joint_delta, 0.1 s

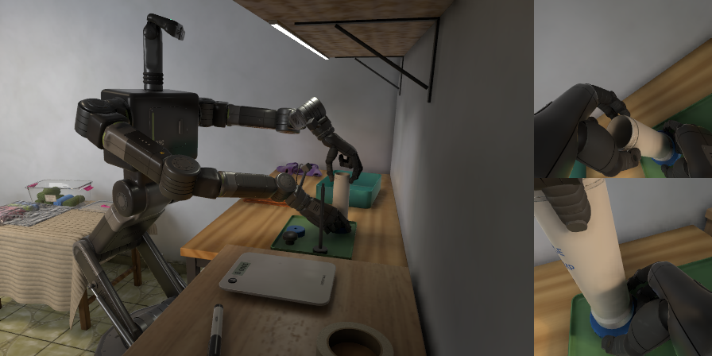R joints 69 -5 -86 55 -158 38 -67, 621 198 20, 15 68 -72, 98 -22 0, 44, tips 16 7 125, 16 87 126, 6 45 63, -10 43 56, -22 42 51. L joints 87 35 -75 86 49 -87 67, 623 207 173, 0 0 -100, -94 -34 0, 42, tips 16 -19 124, 24 -75 125, 6 -76 125, -10 -40 64, -21 -40 58. Torso joints 249. Base. Camera 1055 -818 437, -55 80 -24, 82 57 1

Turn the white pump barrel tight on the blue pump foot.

R501500500500502499498485t501530496i501470496m500500500r500500500l500500500 L486562524495643670153485t500476494i498513497m500513497r500500497l501500498
